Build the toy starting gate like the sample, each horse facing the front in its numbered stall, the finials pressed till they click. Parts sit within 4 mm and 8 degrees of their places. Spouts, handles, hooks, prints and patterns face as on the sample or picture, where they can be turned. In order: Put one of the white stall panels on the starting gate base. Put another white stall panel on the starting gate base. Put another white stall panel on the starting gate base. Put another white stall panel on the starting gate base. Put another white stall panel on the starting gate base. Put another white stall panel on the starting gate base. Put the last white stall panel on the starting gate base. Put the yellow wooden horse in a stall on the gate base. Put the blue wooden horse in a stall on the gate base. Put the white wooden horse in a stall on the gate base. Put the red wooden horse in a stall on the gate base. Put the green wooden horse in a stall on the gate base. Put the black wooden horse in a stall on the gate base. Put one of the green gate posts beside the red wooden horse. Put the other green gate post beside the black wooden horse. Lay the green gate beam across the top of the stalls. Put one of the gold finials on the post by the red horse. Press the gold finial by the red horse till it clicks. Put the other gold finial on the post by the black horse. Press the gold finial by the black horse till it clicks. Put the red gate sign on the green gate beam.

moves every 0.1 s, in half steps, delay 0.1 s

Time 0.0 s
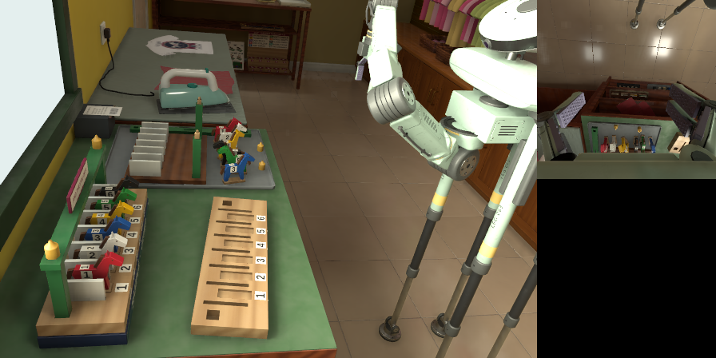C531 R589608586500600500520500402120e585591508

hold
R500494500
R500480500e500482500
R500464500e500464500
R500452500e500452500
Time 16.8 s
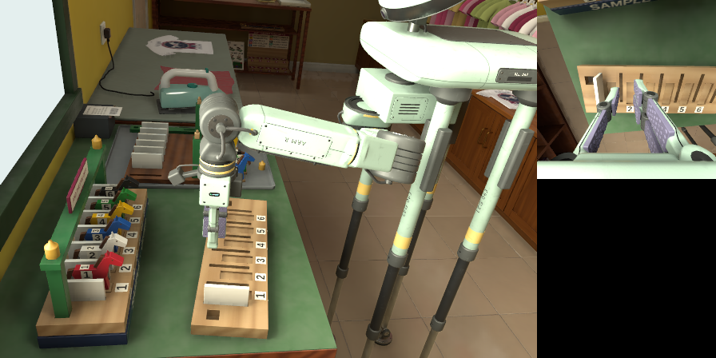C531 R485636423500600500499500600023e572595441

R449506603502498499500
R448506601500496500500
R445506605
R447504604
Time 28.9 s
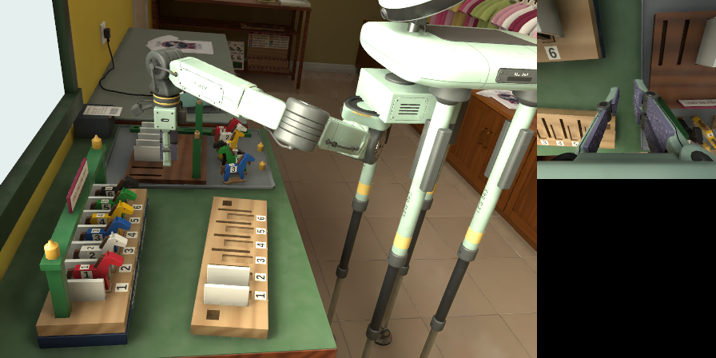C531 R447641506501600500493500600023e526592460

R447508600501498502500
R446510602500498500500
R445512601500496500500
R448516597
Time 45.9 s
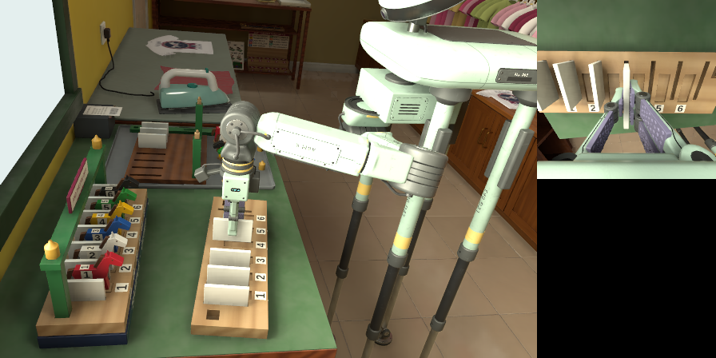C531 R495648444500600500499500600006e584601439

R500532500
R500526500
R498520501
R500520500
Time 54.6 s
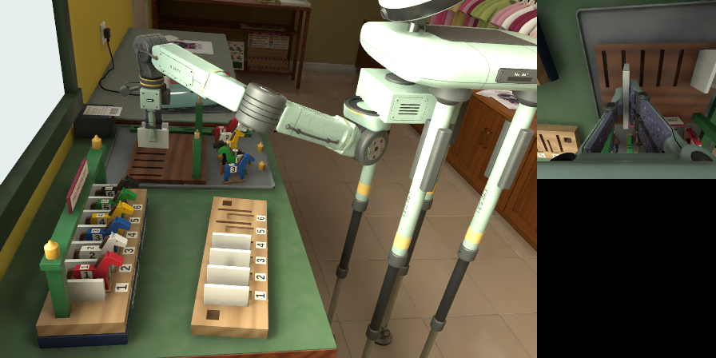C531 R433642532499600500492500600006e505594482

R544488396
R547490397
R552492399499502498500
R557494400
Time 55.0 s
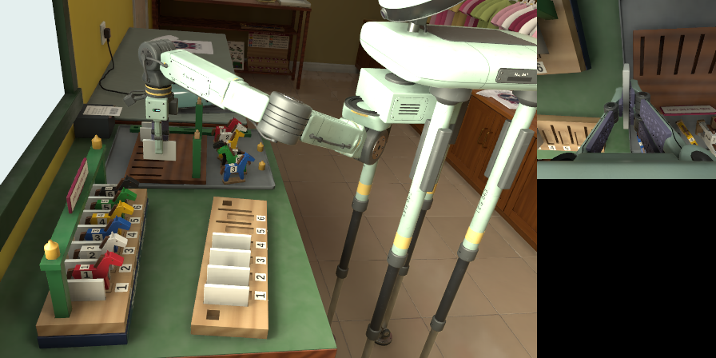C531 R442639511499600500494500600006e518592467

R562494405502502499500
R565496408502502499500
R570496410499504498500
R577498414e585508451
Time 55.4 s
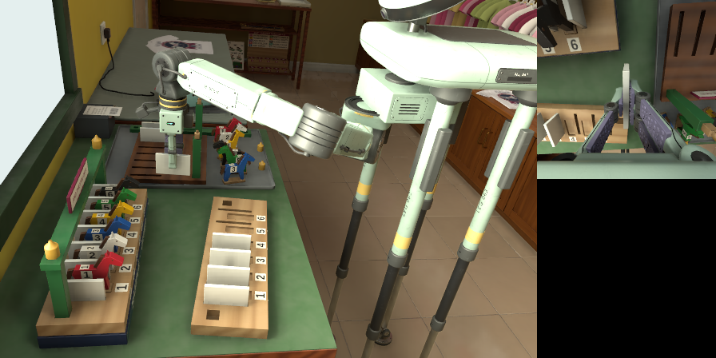C531 R456638492499600500495499600006e534592454

R577500420499502498500e587514455
R581504423
R584506424501502497500
R585508427499504498500
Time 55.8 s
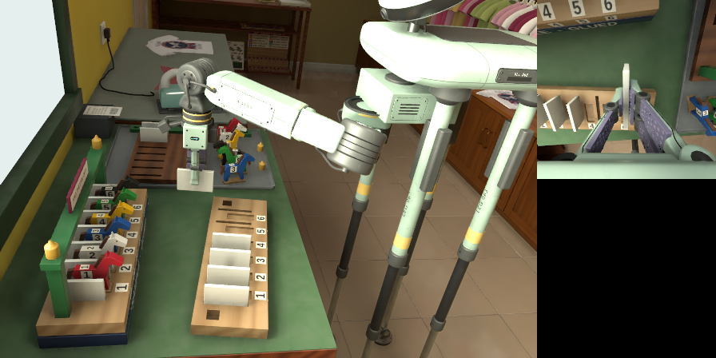C531 R472639475499600500497500600006e553594445

R586514429
R583524432500502500500
R576532440
R551538458
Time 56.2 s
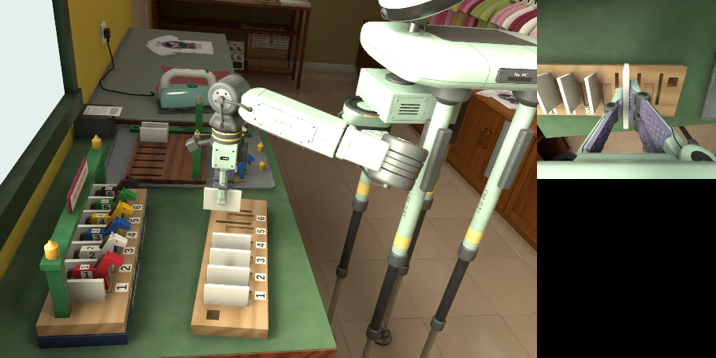C531 R489642461499600500499500600006e573598440

R529536478499502498500
R510522493
hold
R500502500
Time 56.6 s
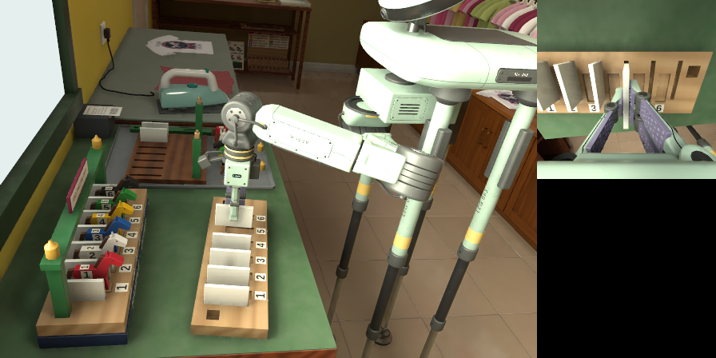C531 R495648457500600500500500600006e582603438

hold
R498502501
R498514501
R500526500500498500500
R500532500
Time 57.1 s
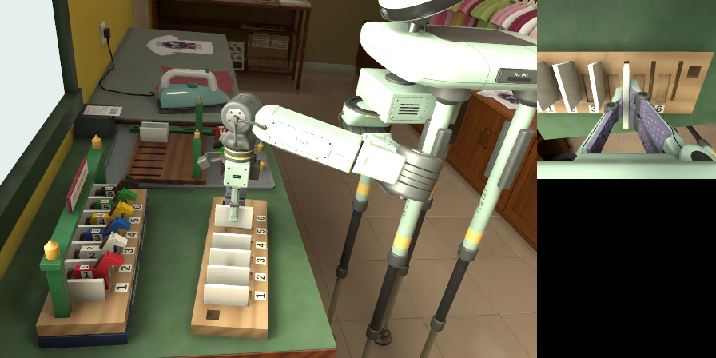C531 R495649457500600500500500600006e582603438

R500526500
R500522500
R500518500
R500520500
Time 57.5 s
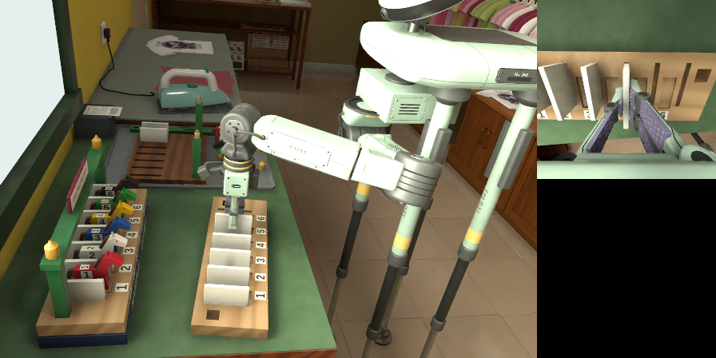C531 R495655457500600500499500600006e582606437

R500522500
R499526498
R499526498
R499522498
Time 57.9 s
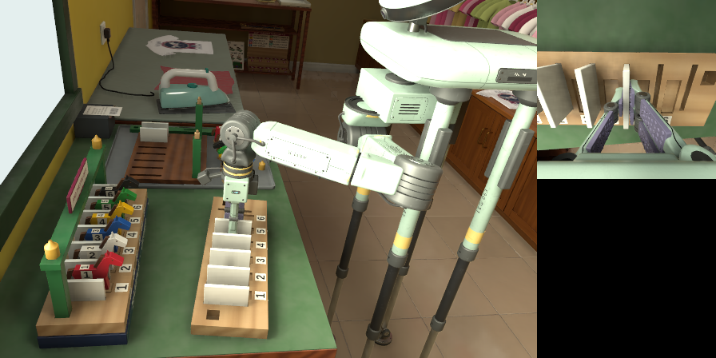C531 R495658457500600500499500600006e583608437

hold
hold
R500512500
R500504500499500498513
R500502500
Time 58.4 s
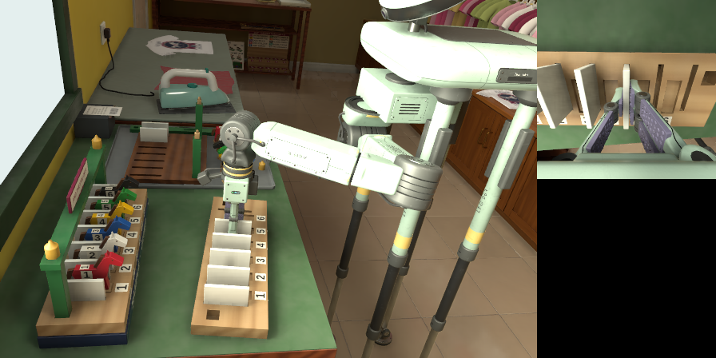C531 R495658457500600500499500600006e583608437

hold
hold
hold
hold
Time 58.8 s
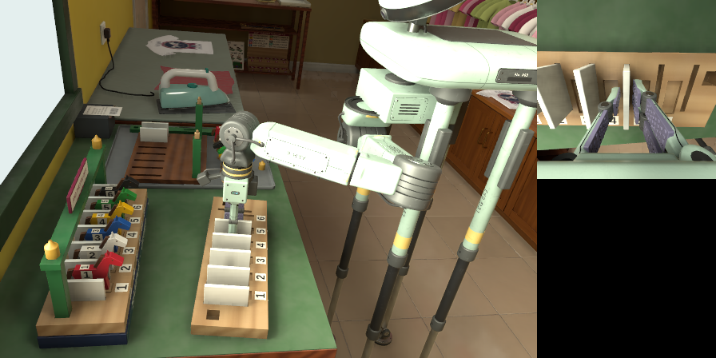C531 R495658457500600499499501600020e582607437

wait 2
R500482500
R498462501
R491434509
R476420520
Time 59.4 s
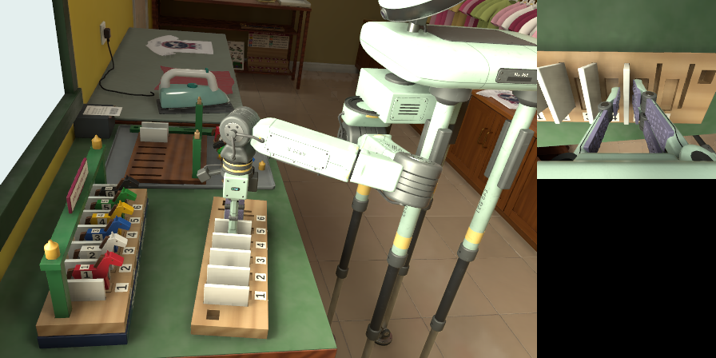C531 R495655457500600499499501600020e582605437

R455426541
R434444557500498500503
R421466572
R418482576500498500500
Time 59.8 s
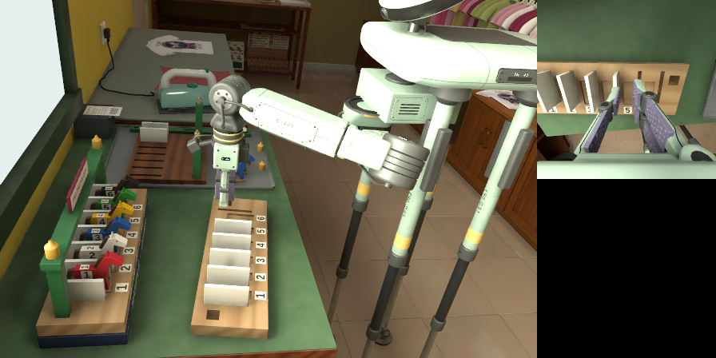C531 R487640464500600499499501600020e572597440

R416494581501498502500
R416502581501496502500
R421504581
R423504585500498500500
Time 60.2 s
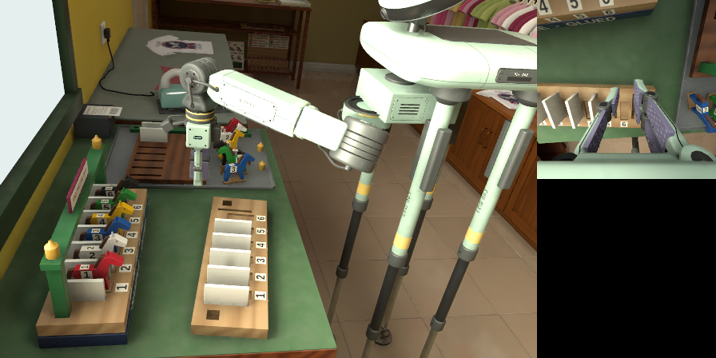C531 R470638480501600499497501600023e552593446

R426504587
R429504588501498502500
R432504591
R438504593501498502500
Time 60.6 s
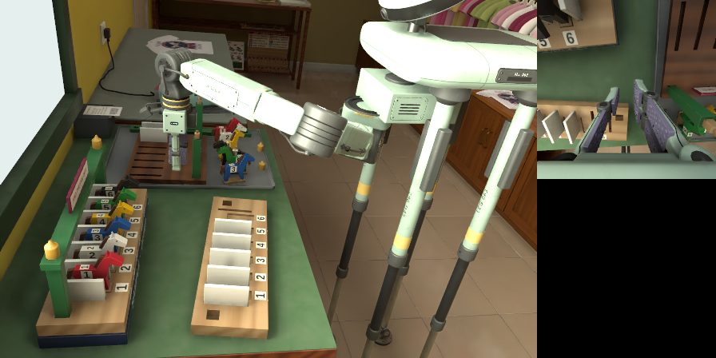C531 R454639497501600500496500600023e532591455

R442504598501498502500
R447504600501496502500
R453504602
R456504604
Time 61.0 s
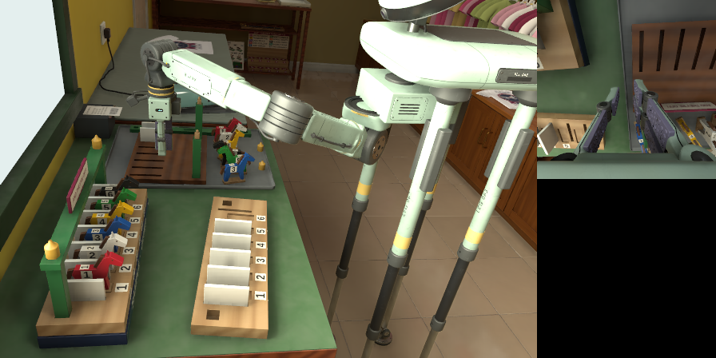C531 R442640517501600500494500600023e517591469

R459506605501498502500
R461508606
R465508609501498502500
R469510609498498501500
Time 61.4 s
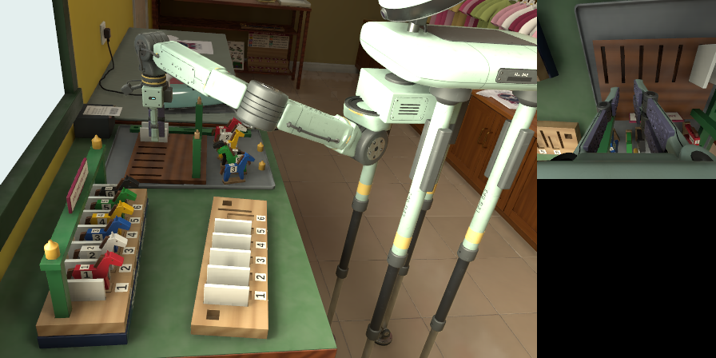C531 R433641538501600500492500600023e504592485

R473510608
R475514607501498502500
R476520604
R478526594501498502500
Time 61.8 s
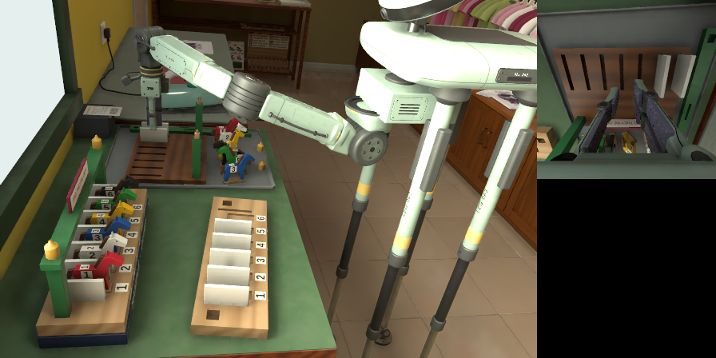C531 R427643561501600500491500600023e495595505

R485528571
R491526542
R495516518
R498506505
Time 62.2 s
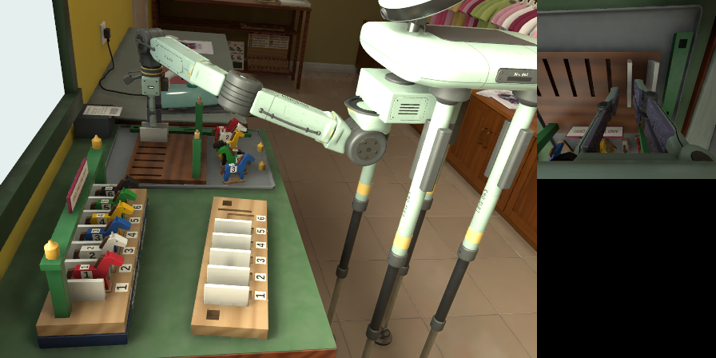C531 R423648576501600500490500599023e492599519

hold
hold
R499514498500498500500
R499528498
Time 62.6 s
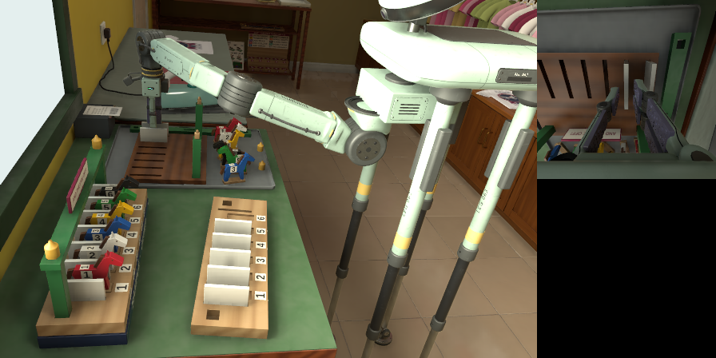C531 R423649577500600500490500599023e492600519

R499544498
R500548500
R500542500
R500528500
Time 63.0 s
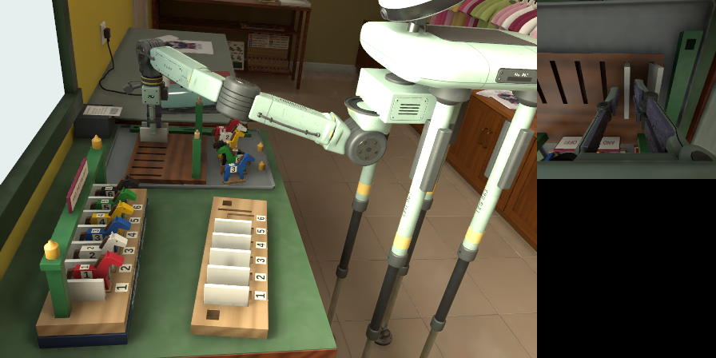C531 R423657577500600500489500599023e491603517

R500514500
hold
hold
R500498500500500500477
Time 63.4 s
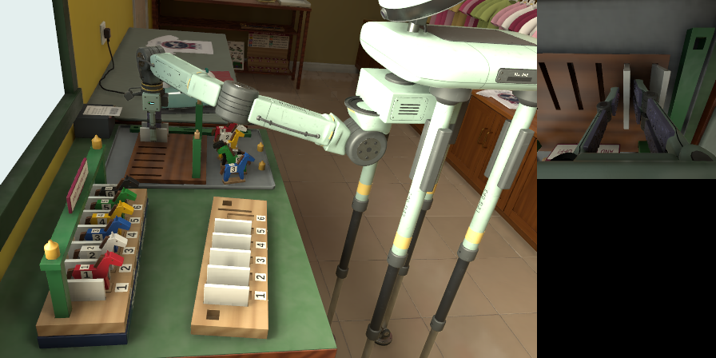C531 R423661577500600500489500599023e490605517

hold
hold
hold
hold
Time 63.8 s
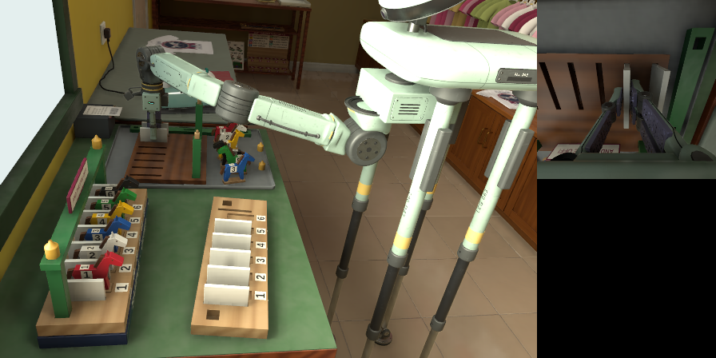C531 R423660577500600500489500599008e490604517

hold
hold
hold
hold
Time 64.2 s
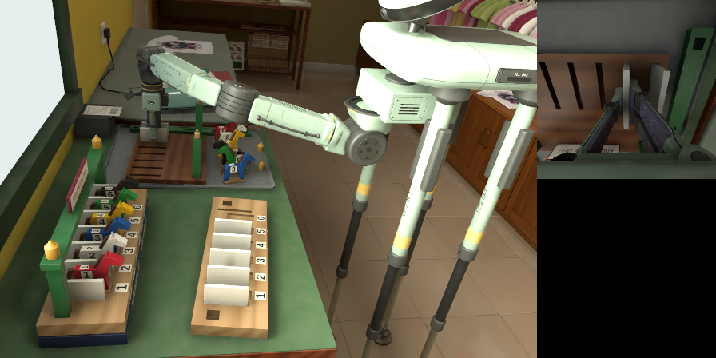C531 R423660577500600500489500599007e490604517

hold
R500484500
R501464493
R506444471
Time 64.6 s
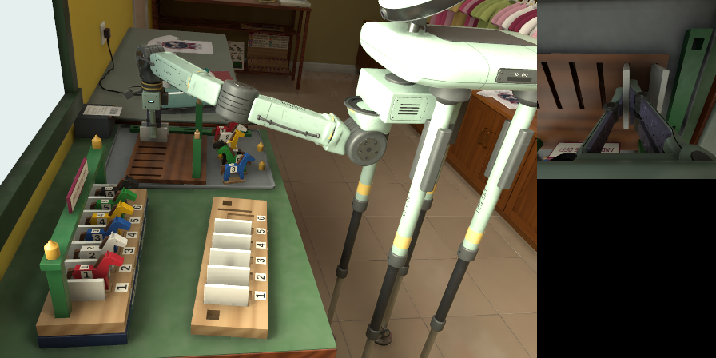C531 R423658577500600500489500599006e490604517

R513436443500502500500
R521442413
R526456395
R531472386501502497500
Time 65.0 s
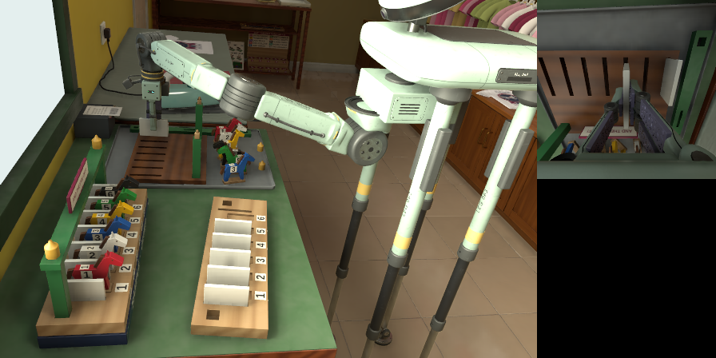C531 R426647564499600500490500600006e494597508

R534478385501504497500
R538486387
R541490388499502498500
R546492386499502498500
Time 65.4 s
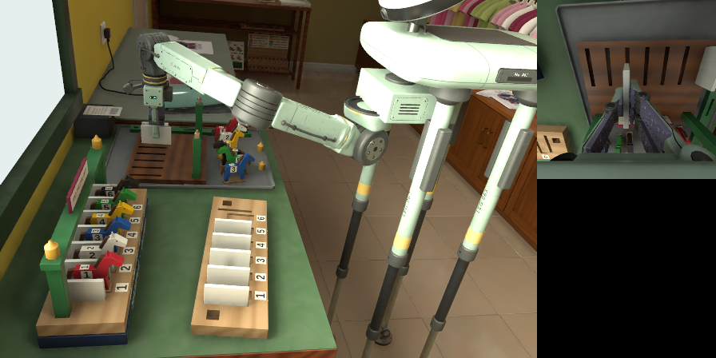C531 R434643541500600501492499600006e503593487

R551492388499504498500e564498410
R557494394
R560498397499502498500
R566500401499502498500
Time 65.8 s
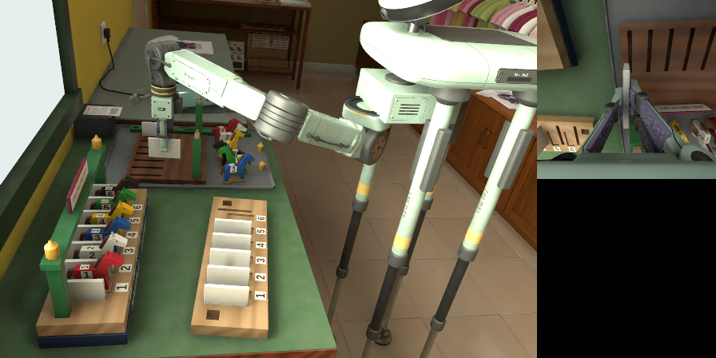C531 R445641518500600500494500600006e516592469

R572500403499504498500
R576500407
R580500412
R585502416502502499500
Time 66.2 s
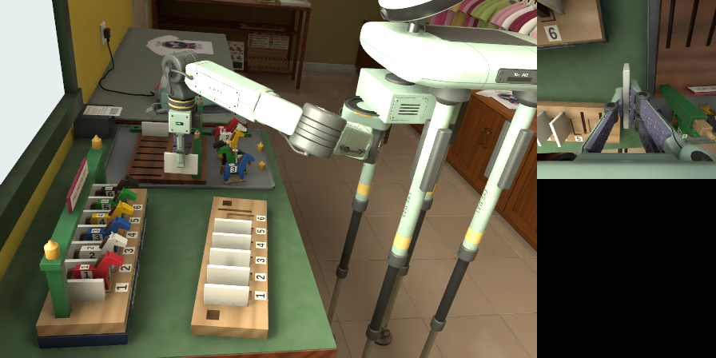C531 R460641499500600500496500600006e534592454

R589504417500504500500
R592506422499504498500
R594510423
R592516428501502497500
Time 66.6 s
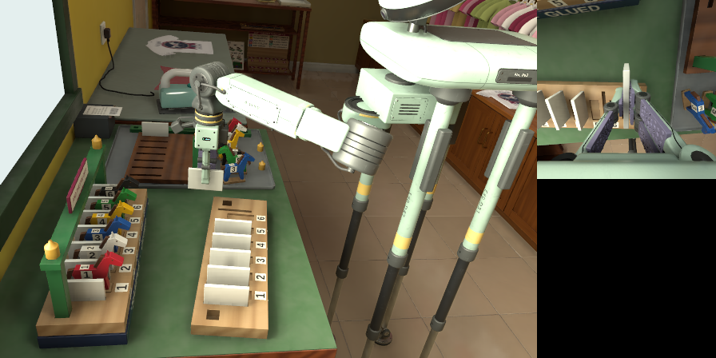C531 R478642483499600500498500600006e556594444

R588520433
R563524451
R540526468499502498500
R516518488
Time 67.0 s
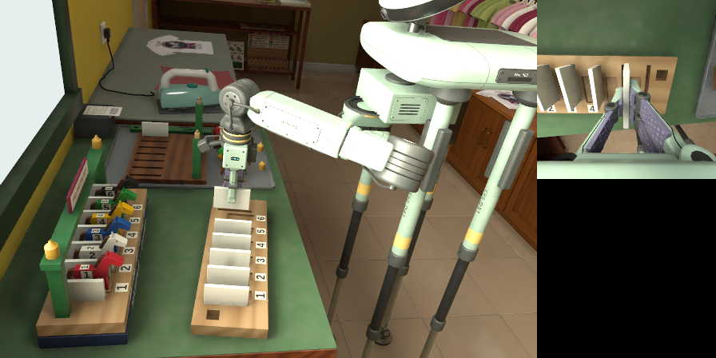C531 R494646471500600500499499600006e576599439

hold
R500500500
hold
R500502500
R500514500
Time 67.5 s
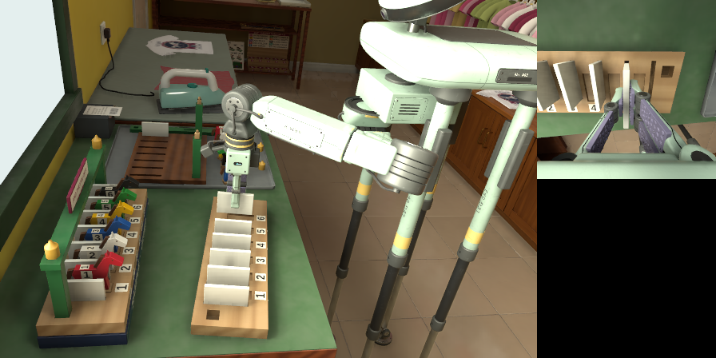C531 R495648470500600500500500600006e579600439

R500528500
R498532501
R500528500e499520494
R500520500
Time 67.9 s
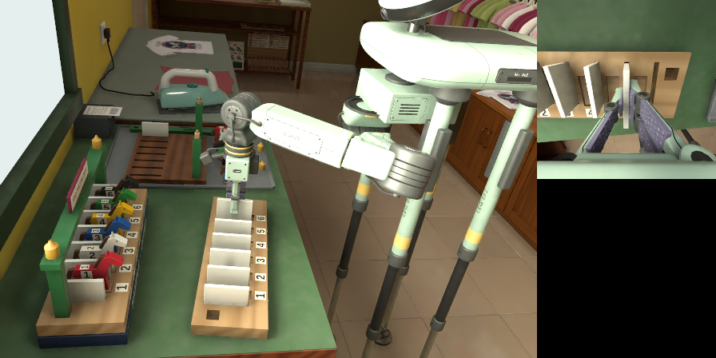C531 R495653470500600500500500600006e579602438

R500518500
R500520500
R500522500
R500524500
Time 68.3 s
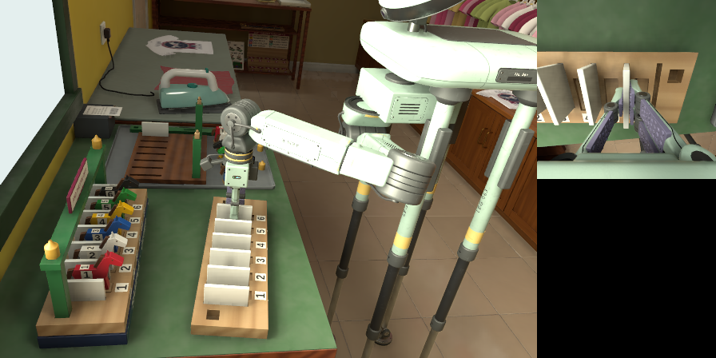C531 R495657470500600500500500600006e578605437

R497526499
R497522499
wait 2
R499512498
R500504500500498500513
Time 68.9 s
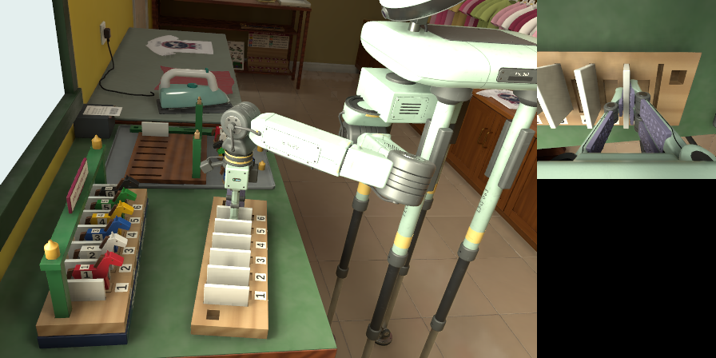C531 R495658470500600500500500600006e578606437

R500502500
hold
hold
hold
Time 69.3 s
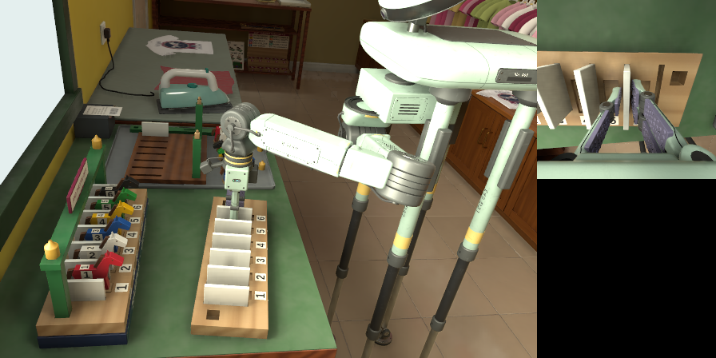C531 R495658470500600500499500600020e579606437

hold
R500482500
R498460501
R495430504
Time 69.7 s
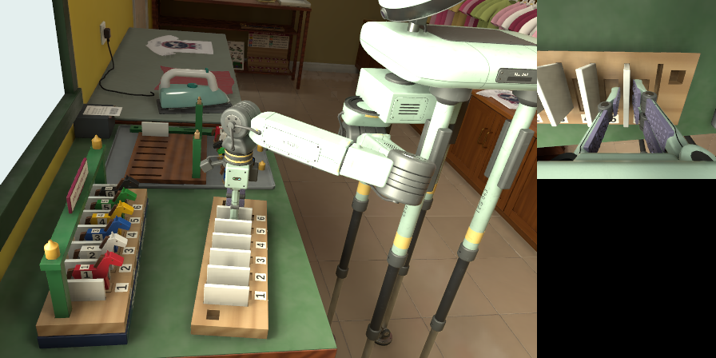C531 R495656470500600500499500600020e579605437

R487410510
R466410527
R442426547500500500503
R425452566500498500500
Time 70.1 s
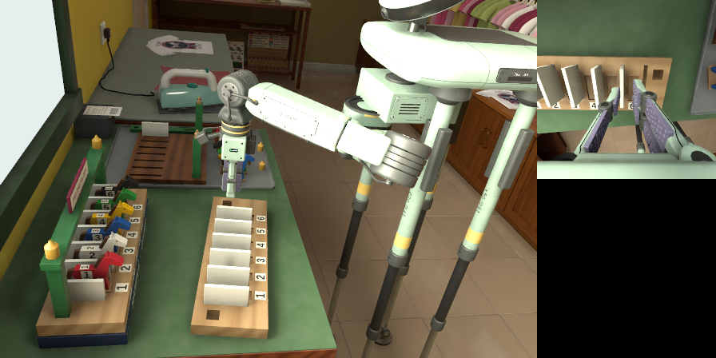C531 R490639474500600500499500600020e575597440

R417472574
R415490577500498500500
R415500577500498500500
R418506580501498502500
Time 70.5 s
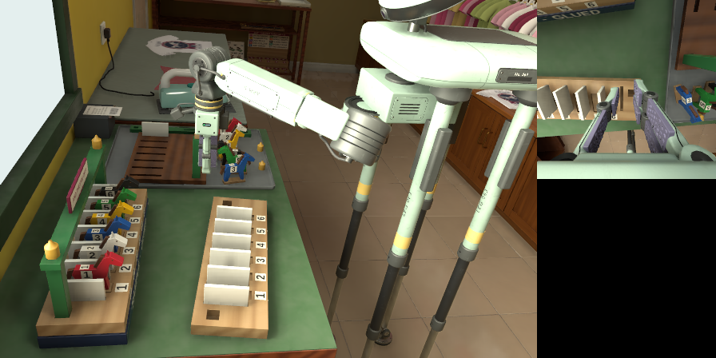C531 R474634488501600500498500600023e554590446

R418508585501498502500
R423508585
R426508587499496503500e411506555
R430510590e406530555
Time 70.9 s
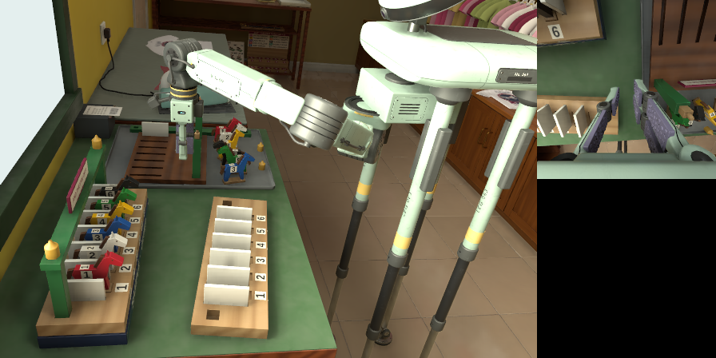C531 R457635506501600500496500600023e534588456

R433510593501498502500e412530561
R437510598501498502500e420518570
R443508600
R449510603501498502500
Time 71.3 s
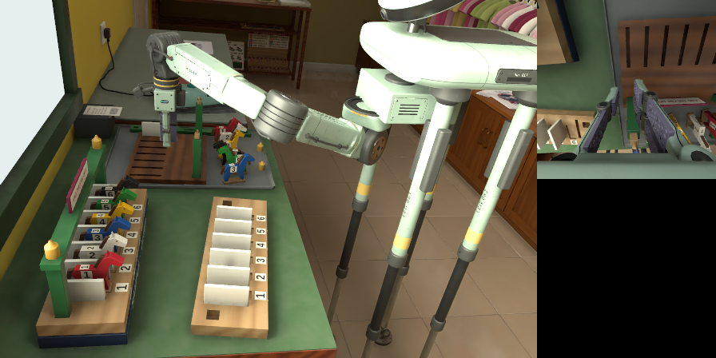C531 R443637525501600500494500600023e516592469

R451512602501498502500
R456512604501498502500
R459512610501496502500
R463512610
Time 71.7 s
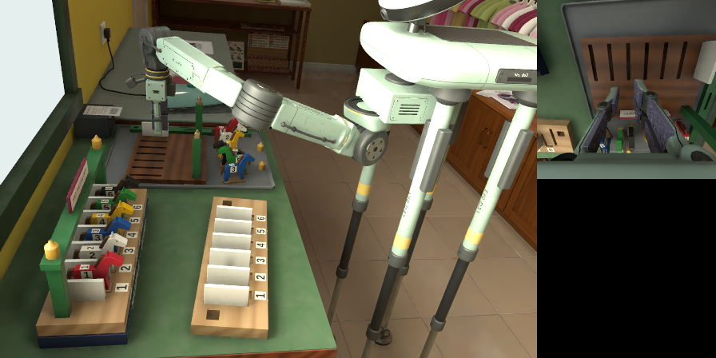C531 R434639546501600500493500600023e503593487

R466514606
R468516612500498500500
R470520611
R474524605499498503500
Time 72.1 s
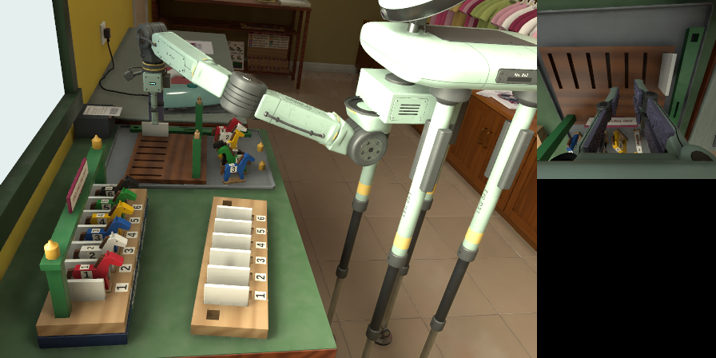C531 R427642569501600500491500600023e494596508

R477530597
R485532571501498502500
R490530544
R492520517
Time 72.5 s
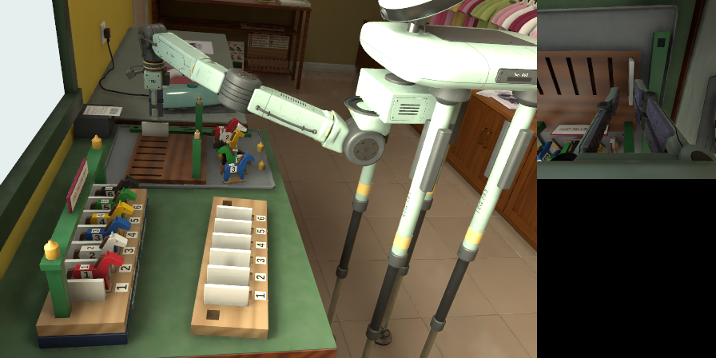C531 R423647586501600500489500599023e491601529

hold
hold
hold
R499514498
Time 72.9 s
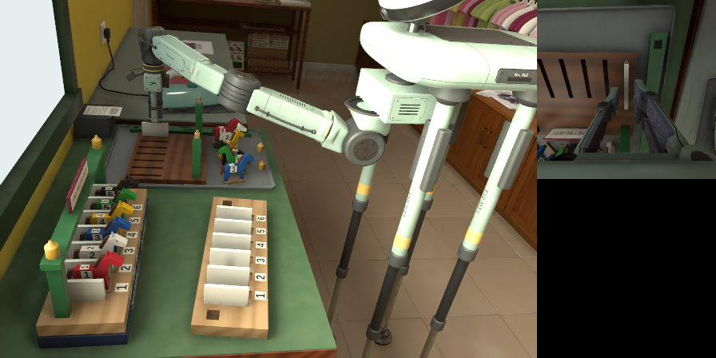C531 R422649588500600500489500599023e491602531

R499528498
R499544498
R500548500
R500542500e496510491
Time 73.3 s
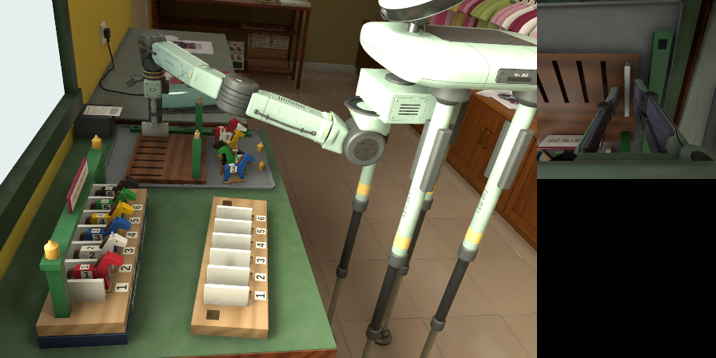C531 R422655587500600500489500599023e490604529

R500528500
R500514500
hold
hold
